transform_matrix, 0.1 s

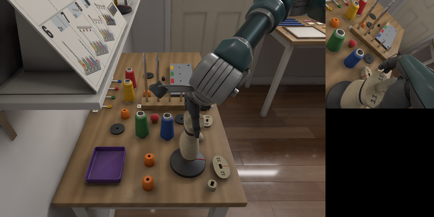R 464 -296 203, -5 -3 -100, 22 -98 2, 93, tips 15 -7 125, 24 101 125, 6 101 125, -10 40 66, -22 39 60. Base. Camera 475 139 591, 13 -76 -63, -99 -16 -1
matrix: 0.974 0.221 -0.054 0.464 0.220 -0.975 -0.031 -0.296 -0.060 0.018 -0.998 0.203; gripper: 0.093; thumb: 0.015 -0.007 0.125; index: 0.024 0.101 0.125; middle: 0.006 0.101 0.125; ring: -0.010 0.040 0.066; little: -0.022 0.039 0.060
base: 0.000 0.000 0.000

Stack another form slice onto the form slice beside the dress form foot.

matrix: 0.974 0.221 -0.054 0.465 0.219 -0.975 -0.030 -0.296 -0.060 0.018 -0.998 0.203; gripper: 0.075; thumb: 0.015 0.004 0.125; index: 0.024 0.090 0.125; middle: 0.006 0.089 0.125; little: -0.021 0.039 0.060
